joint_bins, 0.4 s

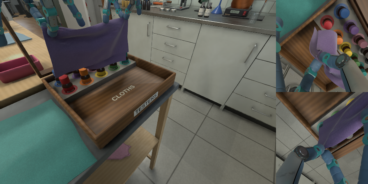R joints 75 44 -59 80 84 -97 22, 537 -208 1055, 0 2 -100, 89 45 1, 0, tips 0 -4 123, 75 0 122, 0 8 123, -75 0 122. L joints 95 20 -78 75 -84 87 100, 466 -12 1057, 0 1 -100, 89 45 1, 0, tips 0 4 123, 75 0 122, 0 -9 123, -75 0 122. Torso joints 522. Base. Head -29 41. Camera 150 -40 1124, 66 -36 -66, -48 -88 0

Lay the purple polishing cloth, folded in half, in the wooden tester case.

117 129 126 136 122 136 131 0 128 128 128 128 128 128 128 128 128 128 128 128 120 124 122 131 121 119 133 0 128 128 128 128 128 128 128 128 128 128 128 128 128 128 128 128 128 128
